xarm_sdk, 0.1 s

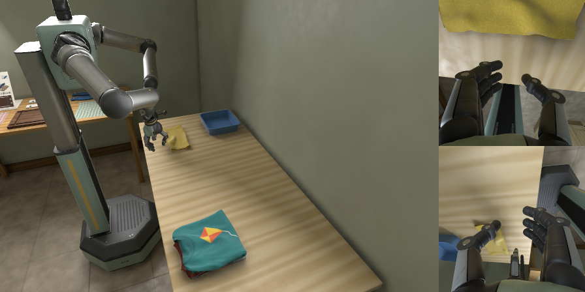R 335 -232 155, 11 13 -99, -99 0 -11, 39, tips 0 -29 145, 23 27 147, 0 27 147, -23 28 147. L 340 11 88, 1 2 -100, 5 -100 -2, 34, tips 0 27 145, 23 -25 147, 0 -25 147, -23 -25 147. Base. Camera 270 -1358 897, 28 77 -57, 94 -34 0
right.set_servo_cartesian([335.5, -231.7, 155.3, -173.8, 7.6, -89.4])
right.set_gripper_position(260)
right.move_thumb(0.0, -29.0, 145.2)
right.move_index(23.0, 27.4, 146.9)
right.move_middle(0.0, 27.3, 146.9)
right.move_ring(-23.0, 28.1, 147.0)
left.set_servo_cartesian([340.5, 11.2, 88.4, -178.8, -0.7, 2.7])
left.set_gripper_position(229)
left.move_thumb(0.0, 26.5, 145.3)
left.move_index(23.0, -24.7, 146.7)
left.move_middle(0.0, -25.2, 146.7)
left.move_ring(-23.0, -24.7, 146.8)
base.move(0.0, 0.0, 0.0)

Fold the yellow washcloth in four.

right.set_servo_cartesian([338.0, -238.6, 152.7, -173.9, 7.9, -89.5])
right.set_gripper_position(263)
right.move_thumb(0.0, -29.2, 145.2)
right.move_index(23.0, 27.6, 146.9)
right.move_middle(0.0, 26.8, 146.8)
right.move_ring(-23.0, 27.5, 146.9)
left.set_servo_cartesian([342.5, 4.8, 87.7, -178.4, -0.5, 2.7])
left.set_gripper_position(231)
left.move_thumb(0.0, 25.9, 145.2)
left.move_index(23.0, -24.0, 146.6)
left.move_middle(0.0, -25.3, 146.7)
left.move_ring(-23.0, -24.1, 146.7)
base.move(20.5, -41.2, 0.0)
